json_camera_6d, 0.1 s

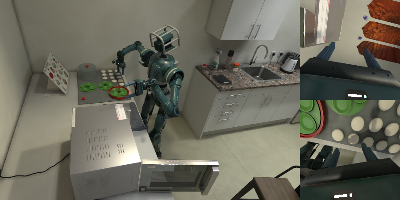R -318 -300 2084, -10 81 58, -69 -48 54, 68. L -159 -60 1322, -83 32 -45, 3 -79 -62, 88. Base. Camera 2056, 11 -80 -59
{"right": {"position": [-0.318, -0.300, 2.084], "rotation": [-0.712, 0.350, -0.609, -0.695, -0.476, 0.539], "gripper": 0.068}, "left": {"position": [-0.159, -0.060, 1.322], "rotation": [0.550, 0.527, -0.648, 0.026, -0.786, -0.618], "gripper": 0.088}, "base": [0.000, 0.000, 0.000]}

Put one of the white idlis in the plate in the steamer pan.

{"right": {"position": [-0.323, -0.272, 2.124], "rotation": [-0.696, 0.367, -0.618, -0.711, -0.472, 0.521], "gripper": 0.068}, "left": {"position": [-0.159, -0.060, 1.323], "rotation": [0.550, 0.528, -0.647, 0.026, -0.786, -0.618], "gripper": 0.088}, "base": [0.000, 0.000, 0.000]}
